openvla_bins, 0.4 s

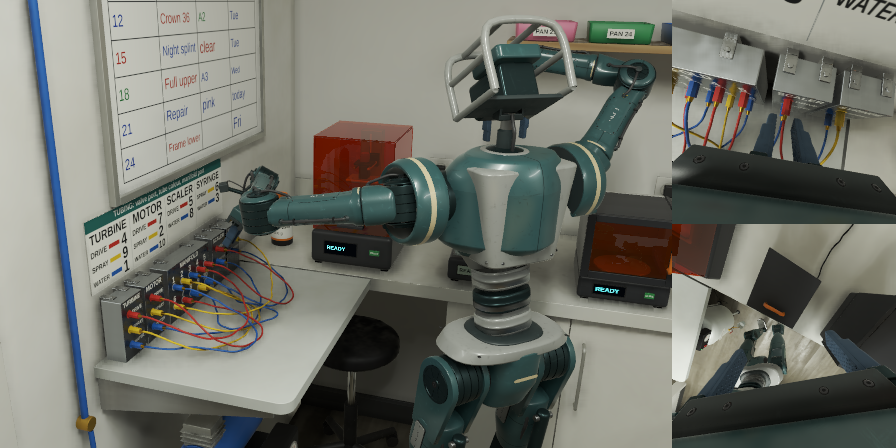R 455 -240 1778, -2 95 33, 91 -12 40, 110. L -289 44 1799, -50 76 42, 30 -30 91, 22. Base. Camera 773, 2 -95 -33

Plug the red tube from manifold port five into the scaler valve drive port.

128 128 128 128 128 128 255 161 110 82 128 128 128 138 128 128 128
